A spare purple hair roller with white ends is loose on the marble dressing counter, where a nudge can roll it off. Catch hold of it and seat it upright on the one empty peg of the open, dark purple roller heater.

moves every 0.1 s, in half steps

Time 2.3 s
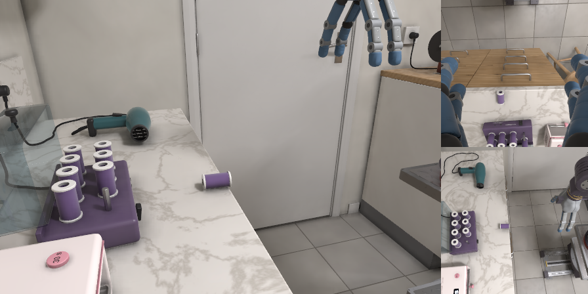C522 R560517396500600500525500403126t518426647i518574647m482574647r482426647e653432399

hold
R485504500499512498500t500504500i500496500m500496500r500504500
R459508500501530497500t500507500i500493500m500493500r500507500
R433516500502552495500t500510500i500490500m500490500r500510500
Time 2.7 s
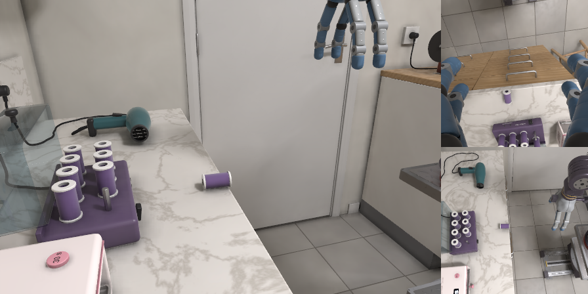C522 R554518396502600501509501400121t518432647i518568647m482568647r482432647e648431399

R415522499502574495500t500510500i500490500m500490500r500510500
R409528500503588497500t500509500i500490500m500490500r500510500
R413530500506592498500t500507500i500489500m500489500r500511500
R419530500506592498500t500505500i500489500m500489500r500511500
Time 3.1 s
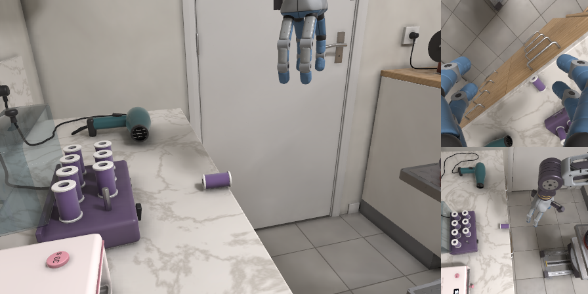C522 R535525396506600501446504416097t518443647i518555647m482555647r482445647e625432398

R426532499506594499500t500505500i500489500m500489500r500511500
R431532501506594499500t500506500i500489500m500489500r500511500
R433534500507592501500t500507500i500489500m500489500r500511500
R433536500507594501500t500508500i500490500m500490500r500510500
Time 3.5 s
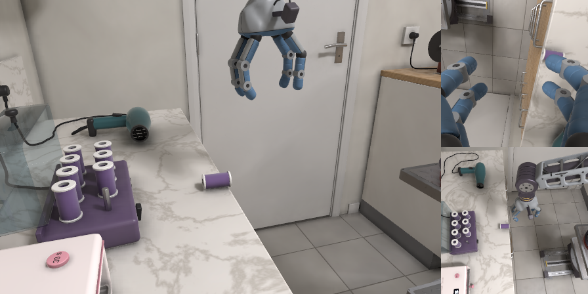C522 R520532396507600502404508471076t518450647i518542647m482542647r482458647e607436398

R437536501507594501500t500509500i500496500m500496500r500504500
R440538502507594501500t500509500i500497500m500497500r500503500
R442540501508592503500t500499500
R444546500507592501500t500505499i500486498m500486498r500514498
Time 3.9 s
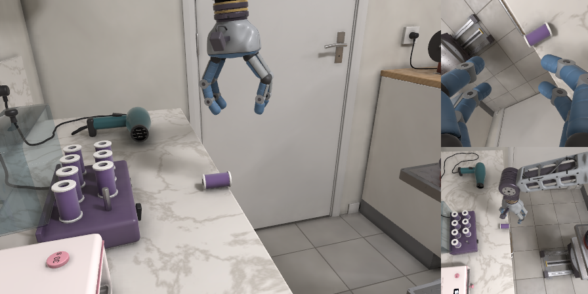C522 R507541397508600502409507541066t518457647i518538647m482538647r482462647e592442397

R448548500509594501500t500501500i500499500m500499500r500501500
R451554501509594501500t500505500
R454558500509592501500t500503500
R461564501510582498500i500503500m500503500r500497500
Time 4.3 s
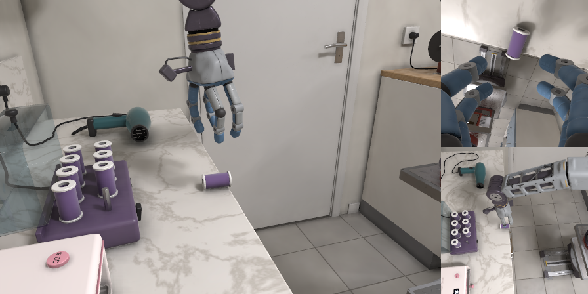C522 R496553397510599502457502590059t518462647i518537647m482537647r482463647e579451397

R472564501509564496500
R486556502505540496500
R496544502502516495500
R498528501500504496500
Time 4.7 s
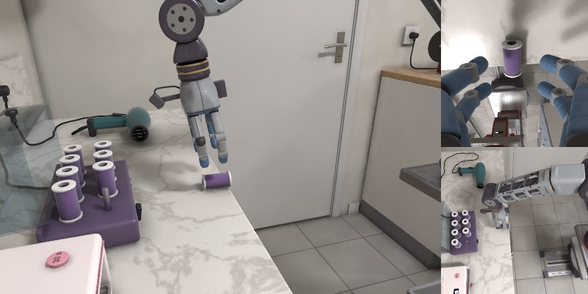C522 R494564397515599503481500598059t518462647i518538647m482538647r482462647e570458397

hold
hold
R502502499
R506516498t500504500i500496500m500496500r500504500
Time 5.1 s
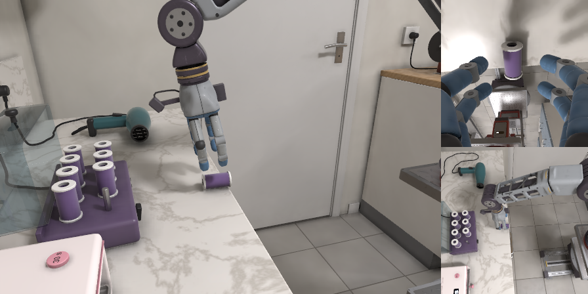C522 R494566397515599503481500598059t518462647i518538647m482538647r482462647e569459397

R508532499t500505500i500495500m500495500r500505500
R508542499501498502500t500505500i500495500m500495500r500505500
R508542499t500505500i500495500m500495500r500505500
R508538499i500495499m500495499r500505499
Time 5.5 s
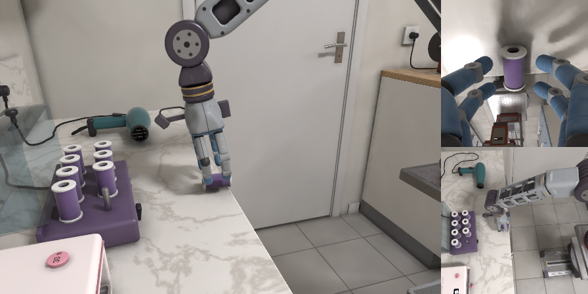C522 R496574397515599503480500598047t518469647i518532647m482532647r482468647e567460397

R504534500t500512497i500483496m500483496r500517496
R503526501t500502500i500498500m500498500r500502500
R503518501
hold
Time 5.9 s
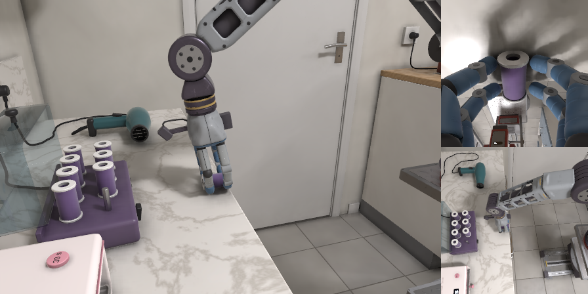C522 R497579397515599503480500598039t518472646i518527646m482527646r482473646e565462397

R500502500
Rt500499500
hold
Rt500502500i500498500m500498500r500502500
Rt500505500i500495500m500495500r500505500
hold
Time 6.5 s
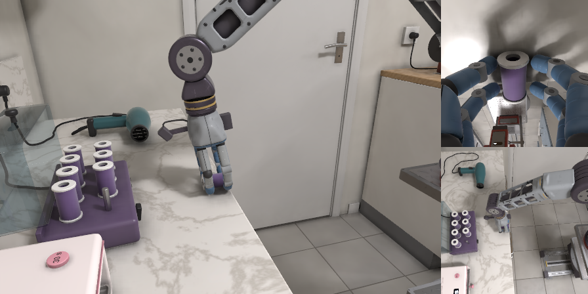C522 R497579397515599503480500598036t518474647i518526647m482526647r482474647e565462397

Rt500505500i500495500m500495500r500505500
Rt500501500i500499500m500499500r500501500
Rt500507498i500489497m500489497r500511497
Rt500501500i500499500m500499500r500501500
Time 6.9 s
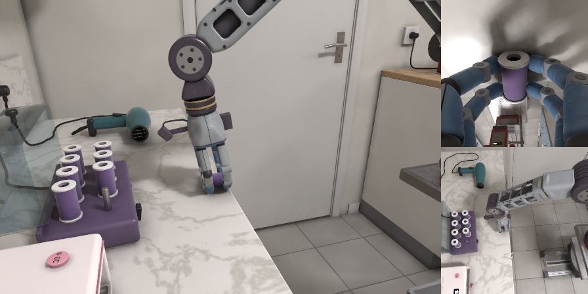C522 R497579397515599503480500598026t518479646i518521646m482521646r482479646e565462397

Rt500504499i500494498m500494498r500506498
Rt500512496i500483494m500482494r500518494
Rt500521491i500471486m500470486r500530486
R500498500t500519492i500473488m500472488r500528487
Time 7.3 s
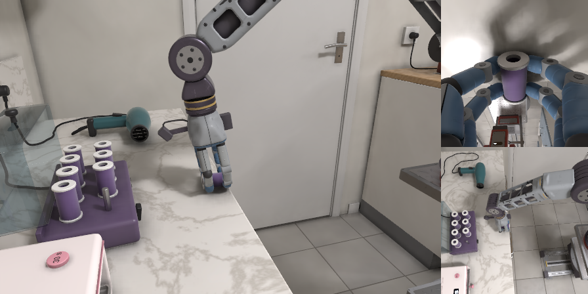C522 R497579397515599503480500598022t518480645i518519645m482520645r482480646e565462397

R500486500t500516493i500477490m500476489r500525489
R500470500t500515494i500479492m500478491r500523491
R499452498t500514495i500480493m500479492r500521492
R496438495t500513495i500481493
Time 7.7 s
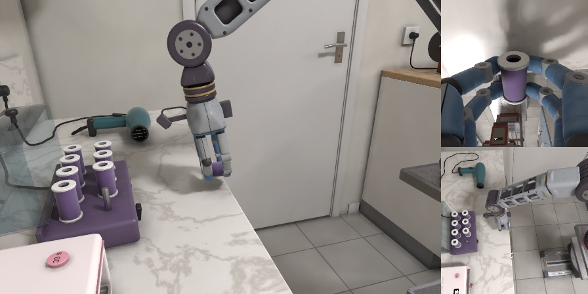C522 R496572396514599503480500598023t518480645i518519645m482520646r482480646e568460397

R492436491m500480492
R488444488i500482493r500520492
R492468492t500512496m500481493
hold
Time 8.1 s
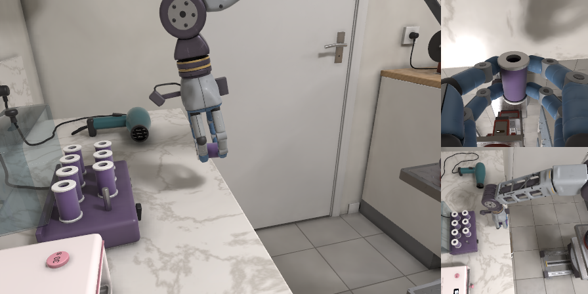C522 R495562395514599503480500598023t518480646i518519645m482520646r482480646e571457396

R498500501r500519493
Ri500483494m500482493
R499498498t500511496i500484494r500518493
R494490492498500510500m500483494r500518494
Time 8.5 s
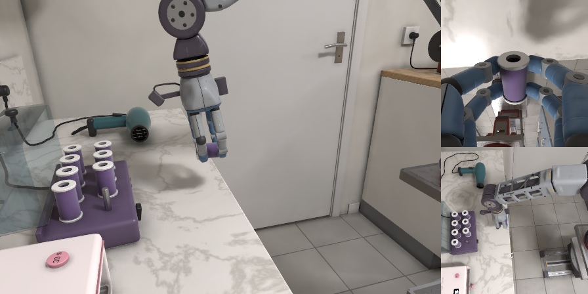C522 R494562394514599503480500598023t518480646i518519645m482520646r482480646e570457396

R487480484494502522500
R482472479490502533500i500485495
R480470474489504540500
R484472472488506544500
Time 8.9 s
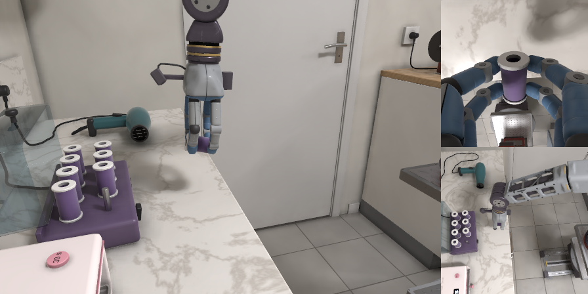C522 R489556389488599496482502598023t518480646i518519645m482520646r482480646e579450396

R486476471488506544500
R483478470490506543500
R482480468490506543500
R484482468490508543500
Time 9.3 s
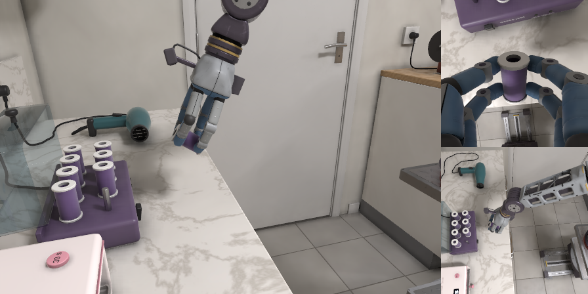C522 R485551382456589490486504599023t518480646i518519645m482520646r482480646e591443395

R483484470492510543500t500510496i500486495m500484494r500517494
R480488469495510544500
R478490464495508544500
R474492463497510545500i500485495
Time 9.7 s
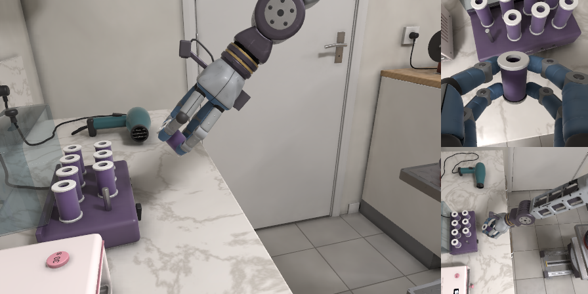C522 R479547375429570490492505600023t518480646i518519645m482520646r482480646e595441392

R470494465499512544500t500511496i500484494m500483493r500518493
R465498465503512542500t500512496m500482493r500519493
R460500463504512544500
R453506461505512543500
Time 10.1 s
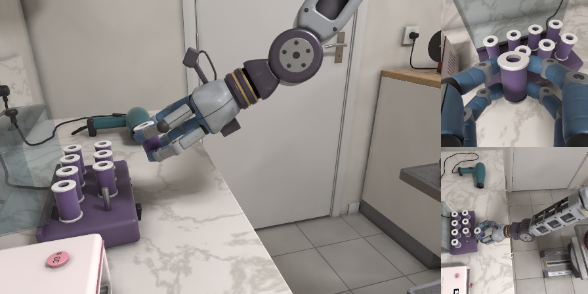C522 R471546367410544499500502600023t518480646i518519645m482520646r482480646e589445385

R445510463505514542500t500511496
R441514469505512537500
R441516473504510531500i500485495m500483494r500518493
R448514479502506521500
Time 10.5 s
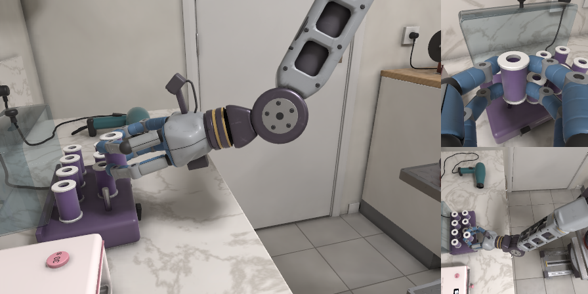C522 R458549361403521508508499600023t518480646i518519645m482520646r482480646e574457376

R460512487500504511500
R478506494
hold
hold
hold
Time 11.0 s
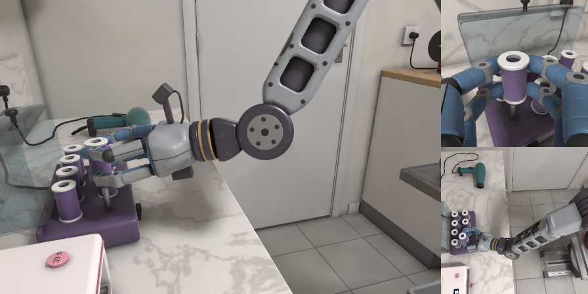C522 R454550360402518509509499600023t518480646i518519645m482520646r482480646e570462373

R503504497498498501500
R504510494
R502516495
R499520498
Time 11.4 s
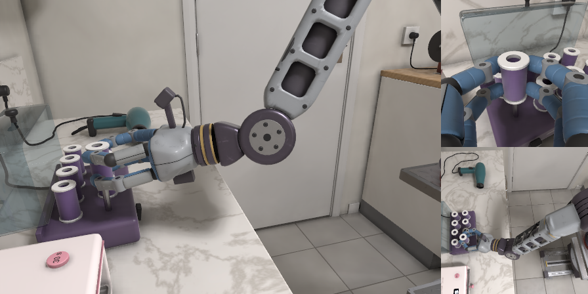C522 R455552359402518508508500600023t518480646i518519645m482520646r482480646e569463373

R500522500
R500522500
R500522500
R500526500
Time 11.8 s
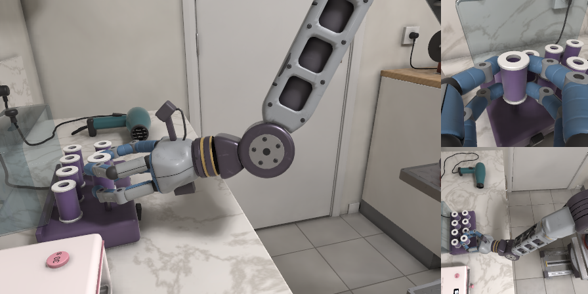C522 R455556359402518508508500600023t518480646i518519645m482520646r482480646e566466372

R500528500
R500528500
R500526500
R500522500
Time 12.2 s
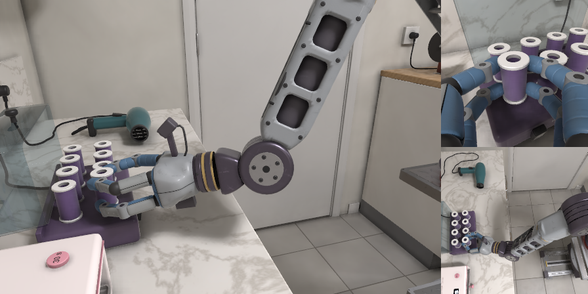C522 R455563359402518508508500600023t518480646i518519645m482520646r482480646e563470371

R500516500
R500510500
R500504500
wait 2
R500502500t500505498i500493498m500492497r500509497
Rt500499500i500499500m500499500r500501500
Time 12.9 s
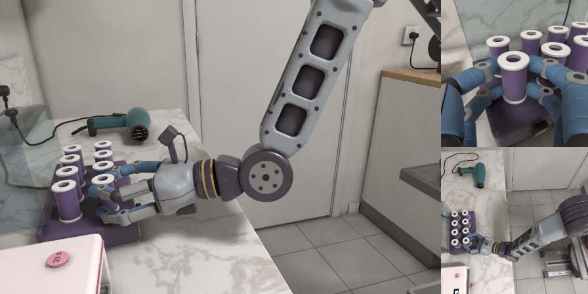C522 R455565359402517508508500600024t518480646i518520646m482521646r482479646e562472370

Ri500501500m500501500r500499500
hold
Rt500499500i500501500m500501500r500499500
hold
Rt500498500i500502500m500502500r500498500
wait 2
Rt500499500i500502500m500501500r500499500
R506498499t500499500m500501500r500499500
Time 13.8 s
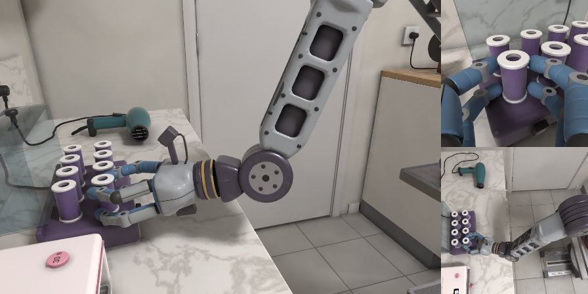C522 R455565359402518508508500600032t518476646i518524646m482524646r482476646e562472370

R517496499t500498500i500502500m500502500r500499500
R530490498
R542482495r500499500
R548468495
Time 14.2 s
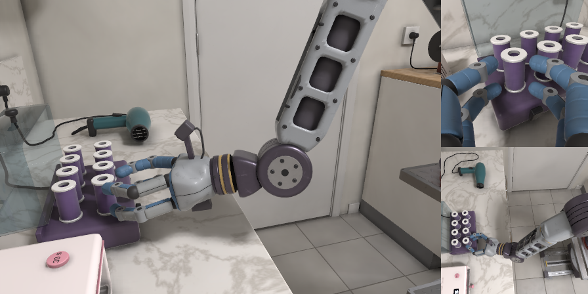C522 R462562358402518508508500600035t518474646i518525646m482526646r482475646e565468370

R552454495
R550442496
R542434497
R532436497
